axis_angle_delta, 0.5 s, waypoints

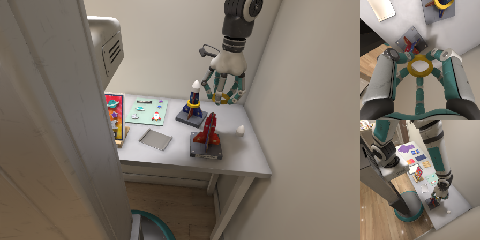R 261 -385 1062, 0 -1 -100, -18 -98 1, 53, tips 0 -34 147, 33 -11 146, 21 28 146, -20 28 146, -32 -10 146. Base. Camera -218 -194 1333, 78 -10 -61, -7 -99 7

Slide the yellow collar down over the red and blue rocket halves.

position: -2.8 2.5 -2.5; rotation: 0.71 0.71 -0.04 0.4; gripper: 3.8; thumb: 0.0 0.9 -0.3; index: -1.2 0.4 -0.4; middle: -0.8 -1.1 -0.5; ring: 0.8 -1.1 -0.5; little: 1.1 0.4 -0.4
base: 0.0 0.0 0.0
